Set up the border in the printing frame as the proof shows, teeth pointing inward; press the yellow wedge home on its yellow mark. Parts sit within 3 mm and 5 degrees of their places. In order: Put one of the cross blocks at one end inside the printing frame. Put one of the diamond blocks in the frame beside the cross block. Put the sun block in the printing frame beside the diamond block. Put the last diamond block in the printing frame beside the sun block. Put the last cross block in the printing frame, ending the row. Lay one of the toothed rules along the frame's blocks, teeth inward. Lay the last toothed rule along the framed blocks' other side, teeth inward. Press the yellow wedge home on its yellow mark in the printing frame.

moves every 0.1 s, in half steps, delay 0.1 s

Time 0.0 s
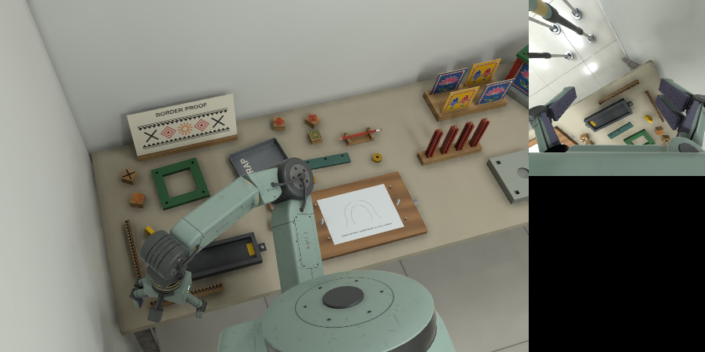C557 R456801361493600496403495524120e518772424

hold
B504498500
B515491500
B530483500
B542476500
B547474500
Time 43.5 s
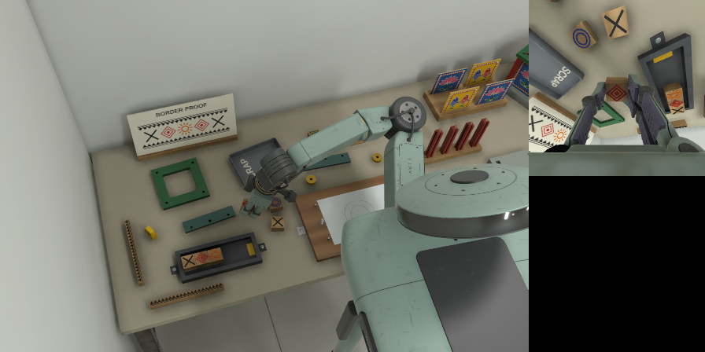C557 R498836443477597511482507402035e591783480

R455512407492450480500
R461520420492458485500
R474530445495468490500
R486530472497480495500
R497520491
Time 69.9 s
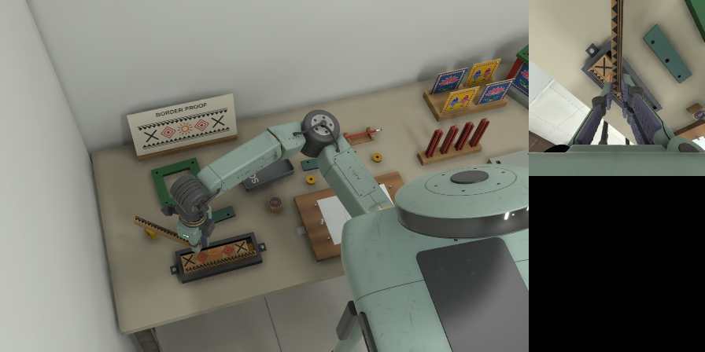C557 R466835416500600500537500593013e538783467

R560500528500462500500
R560500528500462500500
R562500529501462498500
R564500530501462498500
R566504530501462498500
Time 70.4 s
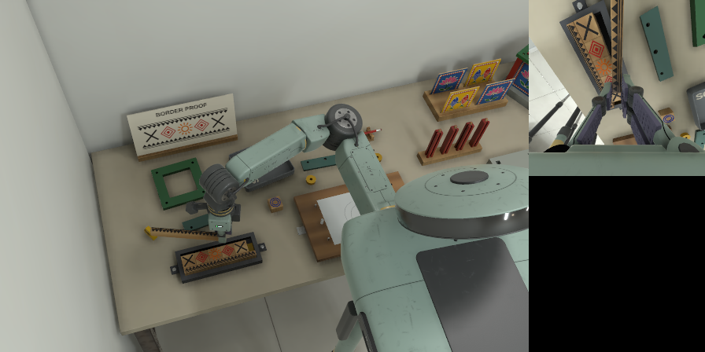C557 R482835424500600500504500600013e553787475

R568512531500462500500
R564520530500464500500e578496518
R547526522500472500500e558490509
R525528513501482498500
R509520505
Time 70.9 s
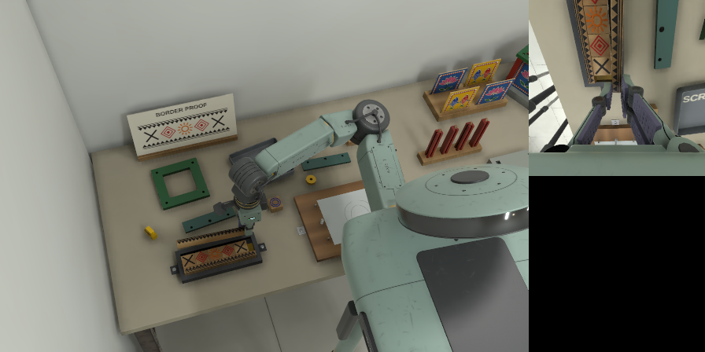C557 R497839431500600500474499597013e571788480

R501508503
R500500500500500500500
hold
R500500500
R502506501
R503514499
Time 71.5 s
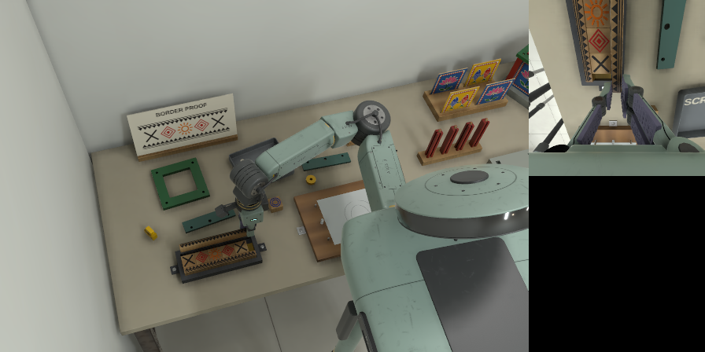C557 R497841431500600500472500596013e572789480

R503520499501500498500
R501520498501500496500
R499514496
R500508494
R503502492
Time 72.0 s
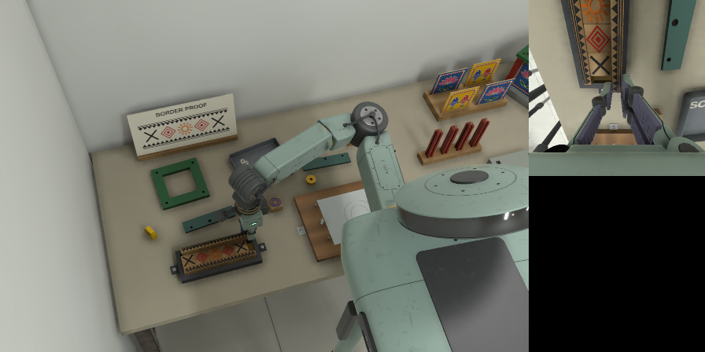C557 R498845431502600501472500596013e571790480

R502500494500498500500
R499500496
R499504497499498497500
R499506497500498494500
R499508497501500492500
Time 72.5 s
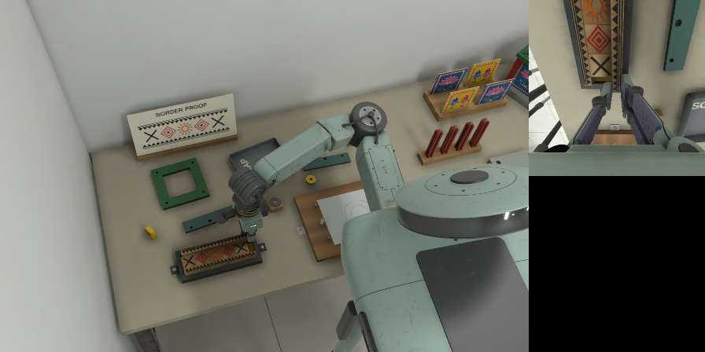C557 R498846430503600501471500596013e570790480

R497506497
R497504497
R495502496
R495502496
R497504497499500502500
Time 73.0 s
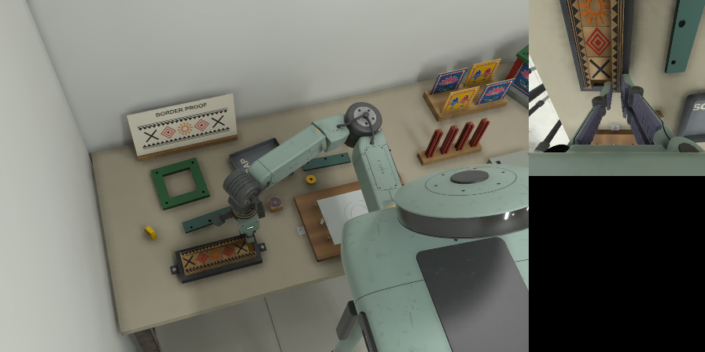C557 R497847429506600502471500596013e567790479

R501508498498500506500
R500512500497500508500
R502514501496500507500
R502512501496500505500
R502510501499500504500
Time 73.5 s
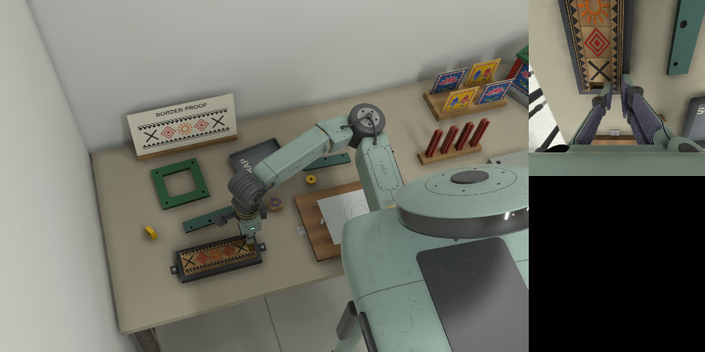C557 R497850429502600500472500596013e570792480

hold
hold
hold
R500498500500500500510
R500498500500500500509
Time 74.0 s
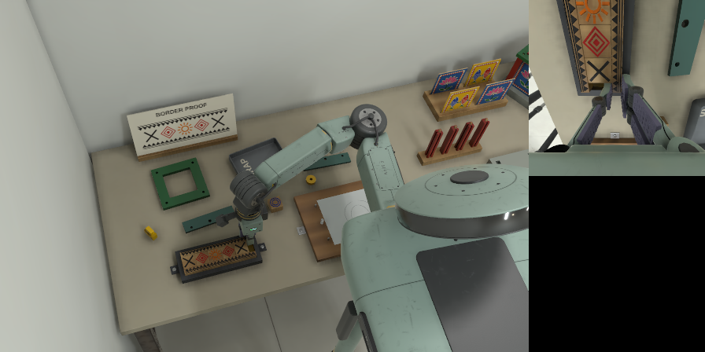C557 R497850430500600500472500596014e571793480

hold
hold
hold
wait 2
R500482500
R498466499
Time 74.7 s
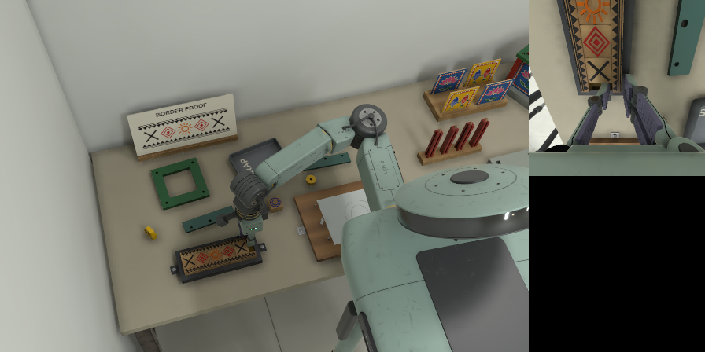C557 R497850430501600500472500596022e571793480

R483454501502508507500
R466454501504516514500
R448464506506522521500
R435480506506524525504
R430492506506526527500
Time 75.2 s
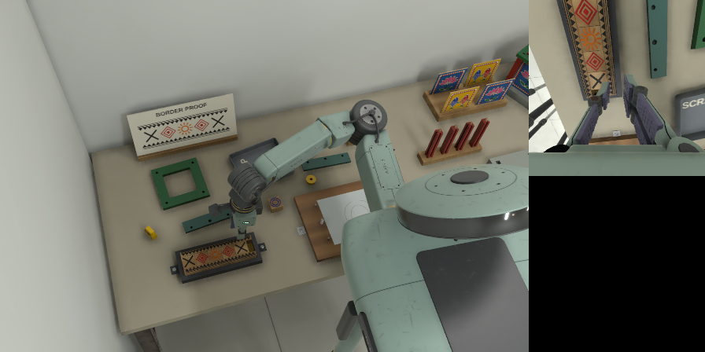C557 R491840430492600503481496598022e570788479

R431498504503526528507
R429500506502530526500e470508494
R424500506497532522500e464516494
R418500504492534516500
R416500506490536511500
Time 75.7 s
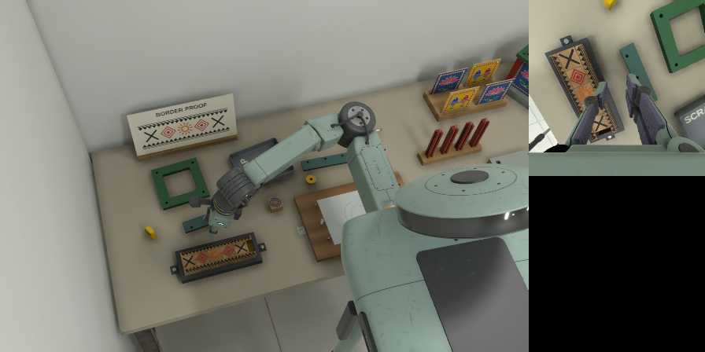C557 R472839431472596510508492599030e563788478

R416500506489538509500
R416502506487536506500
R425502504486534497500
R427500505485532487500
R431500504486530478500
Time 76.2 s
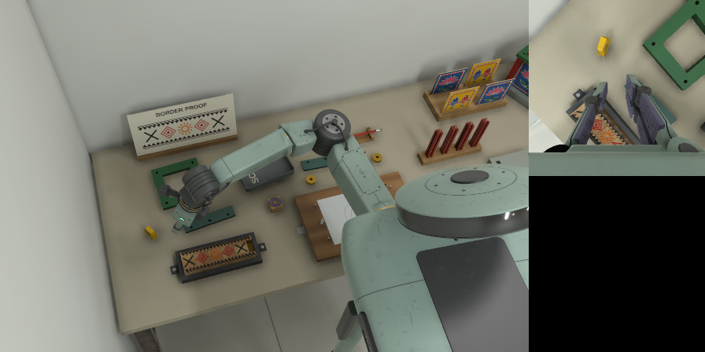C557 R449839433472596509542504591030e547790473

R434502503487526477500
R437506504487524475500
R437508504489524475500
R451514503494520481500
R466516501496514486500
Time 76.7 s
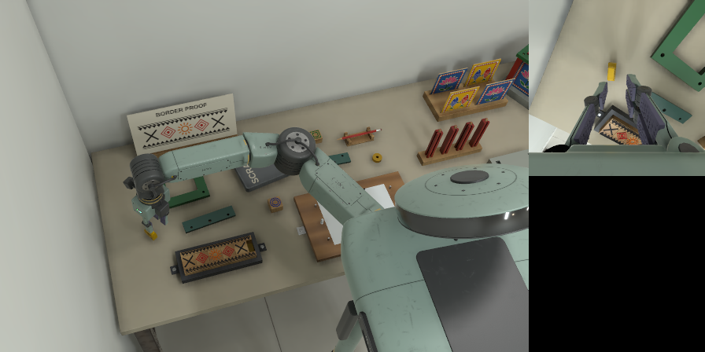C557 R433840434496600501562502578030e524790458

R483512501
hold
hold
hold
R497514501500504500500
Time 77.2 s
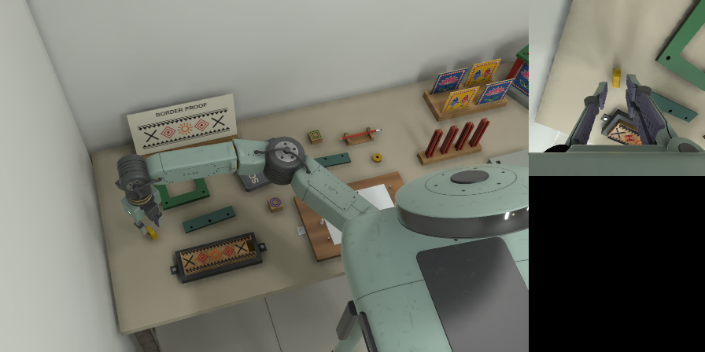C557 R429842434500600500565500576030e518791451

R497526501500508500500
R498532499500508500500
R499524497500506500470
R499514497
R498506499
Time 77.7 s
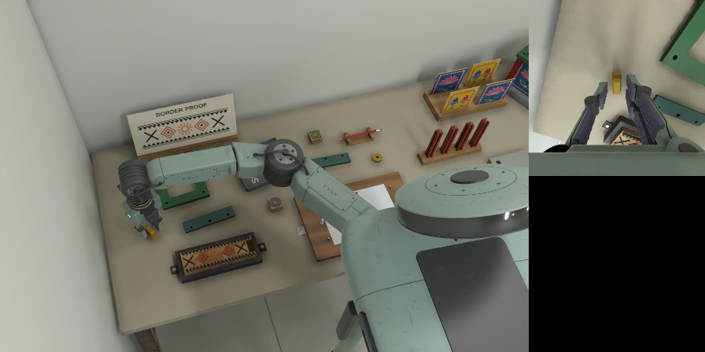C557 R429848434500600500569500572028e517793451

R499502502
hold
hold
hold
hold
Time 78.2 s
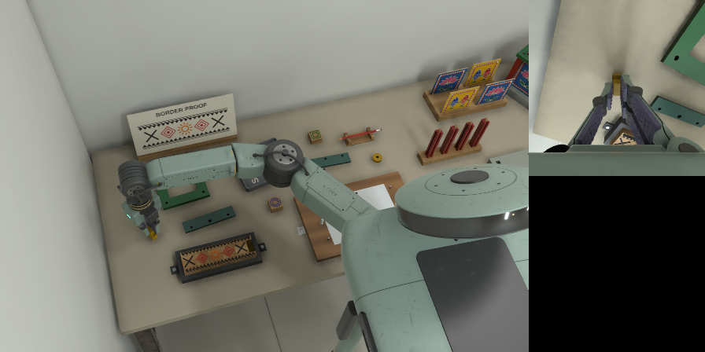C557 R429849434500600500569500572011e517794451

hold
R500484500
R501466498
R501448498501500503500
R504442499503502505500
R526444498504506514500
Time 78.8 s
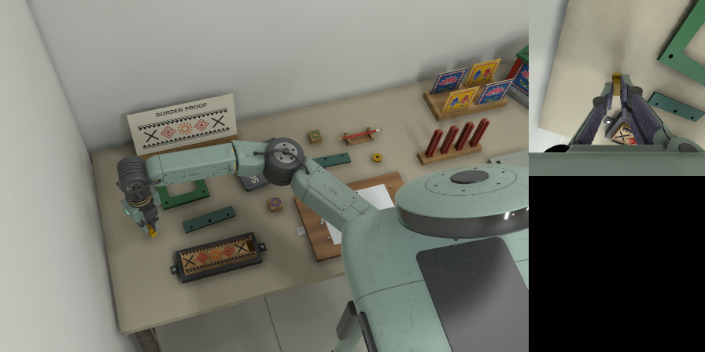C557 R429843434499600500569500572011e518791451

R551458494504512525500
R570472492506514532500e599490582
R579486491506516534500e607500578
R589496487504518531500e606502567
R597500486500520525500e602502555
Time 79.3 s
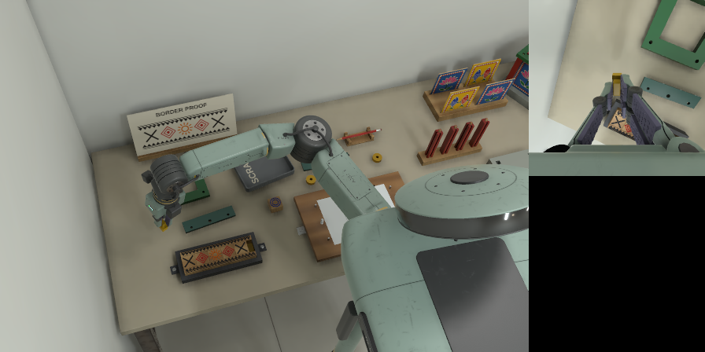C557 R442833432478597507575512565011e537786466

R607500483496522513500e593502544
R611502484493524502500e578498530
R615502484490524492500e568498523
R613502485490524486500
R602502485487522477500
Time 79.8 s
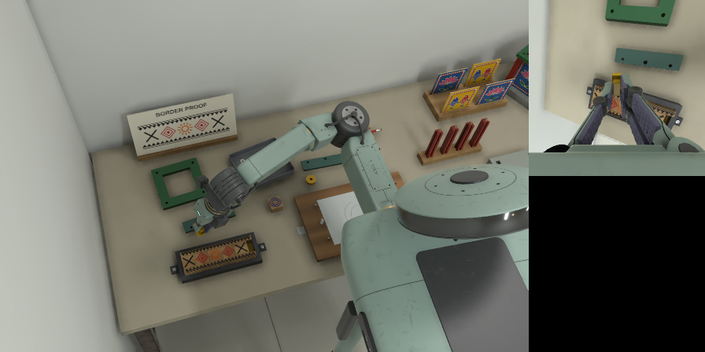C557 R469833428469594510584523549011e560786477

R595504485485520470500
R589508485486518466500
R584516488487516468500
R562524491491512476500
R535528495493508483500
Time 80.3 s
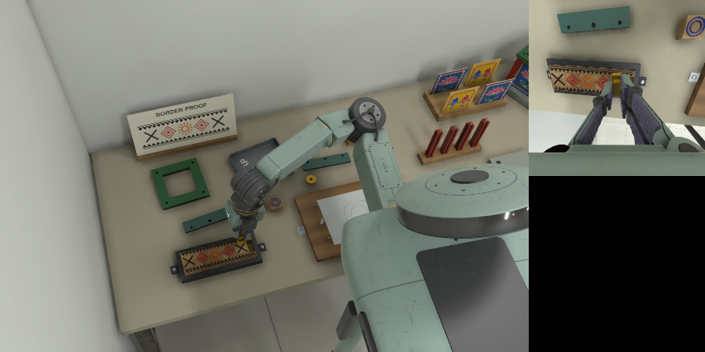C557 R494835424492600503595506532011e569784479

R516520497
hold
hold
hold
R500506500
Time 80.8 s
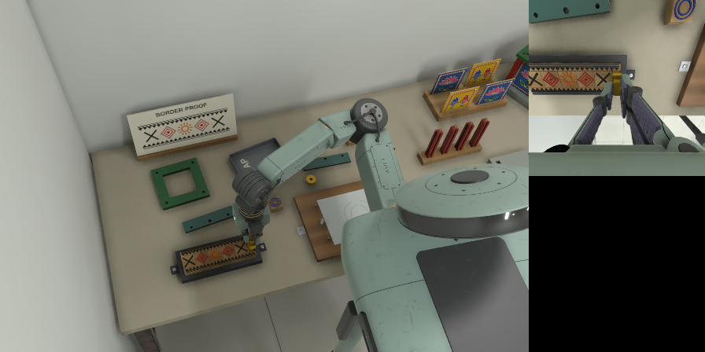C557 R498838424500600500596500528011e570786479

R500512500
R501514498e497514501
R498514499
R498516499
R500520500
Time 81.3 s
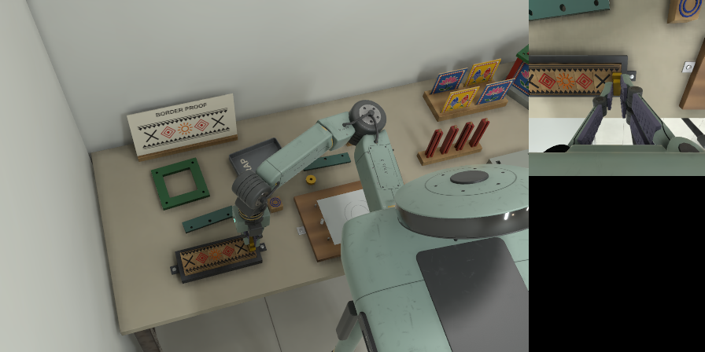C557 R498841424500600500596500528011e569788479

R502520501
R499516502
R500510500
hold
R500500500
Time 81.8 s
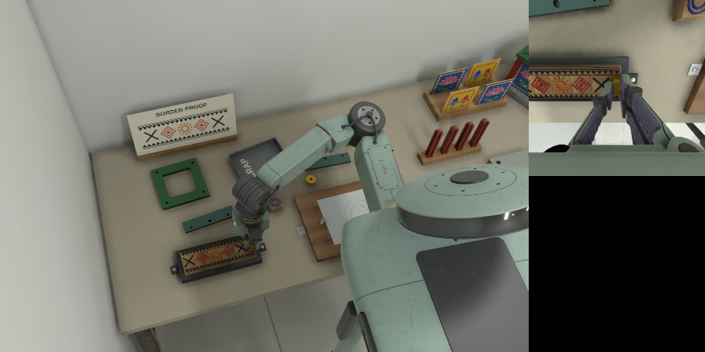C557 R498845424500600500596500528011e569790480

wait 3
R500506500
R500514500
R500520500
R500520500
R500520500
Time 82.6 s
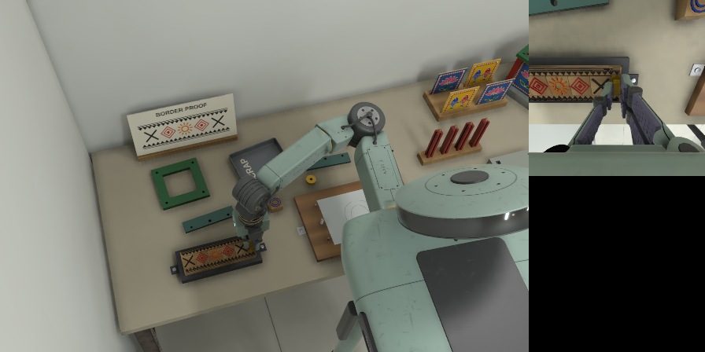C557 R498847424500600500596500528011e569790480

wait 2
R500514500
R500508500
R500502500
R500496500
hold
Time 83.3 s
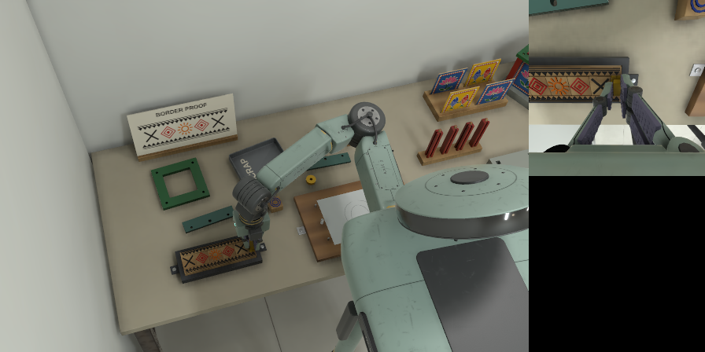C557 R498847424500600500596500528011e569790480

R498494499
hold
hold
R500496500500498500513
R500498500
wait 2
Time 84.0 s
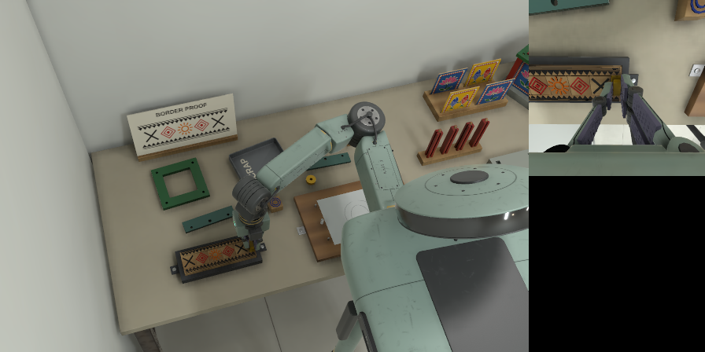C557 R498846424500600500596500529015e569790480

hold
hold
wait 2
R500484500
R500464500499500502519
R500442500502500507500
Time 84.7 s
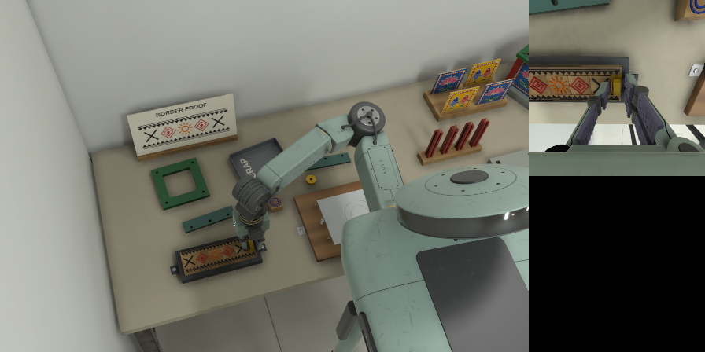C557 R498846424500600500596500529024e569790480

R499426502506500515540e516470497
R497412501508500520540e522464497
R498410499509500522540e525462496
R498424499506500519536
R500448500504502512500
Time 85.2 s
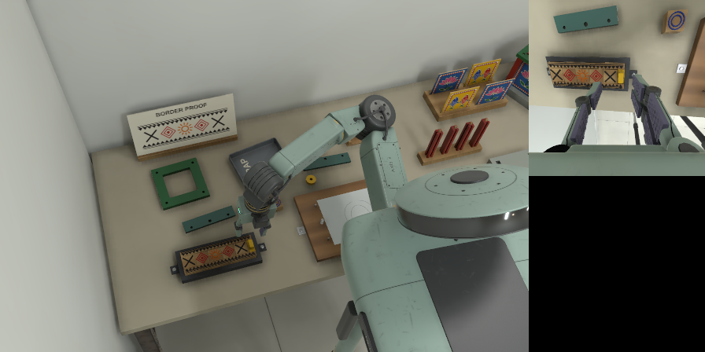C557 R498826424486599505595511529053e574781479

R499476502502500507500
R500492500501500503500
hold
hold
hold
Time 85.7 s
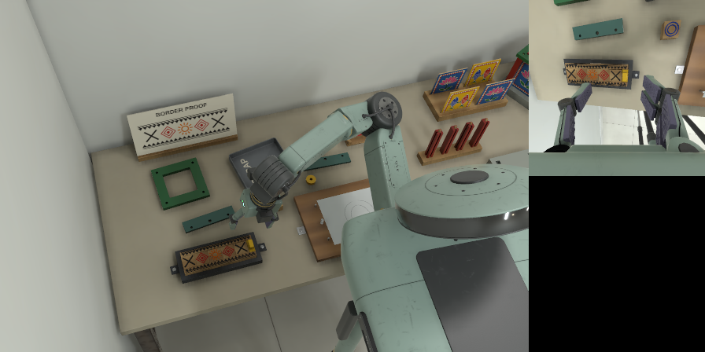C557 R498819424480598508594517529080e576778478

hold
hold
hold
hold
hold
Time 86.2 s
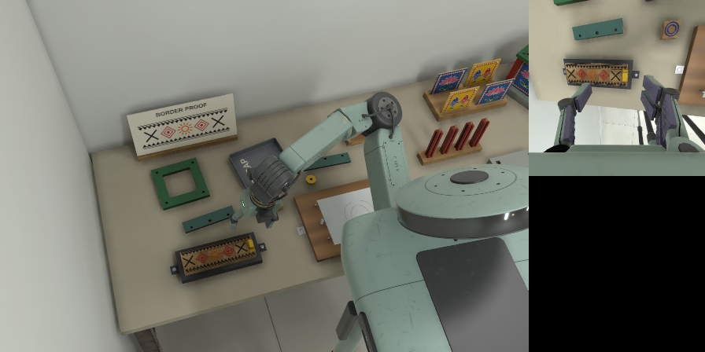C557 R498819424480598508594517529080e576778478

hold
hold
hold
hold
hold
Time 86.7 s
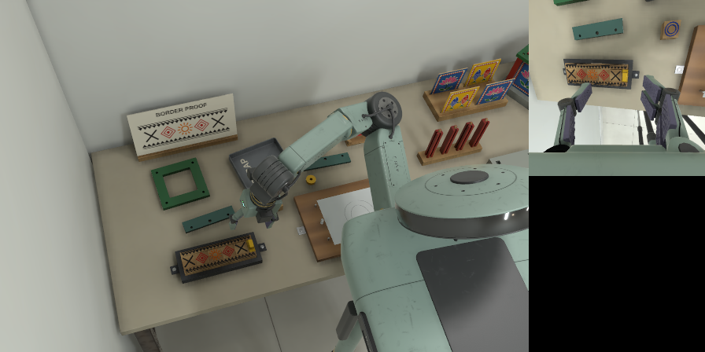C557 R498819424480598508594517529080e576778478

done
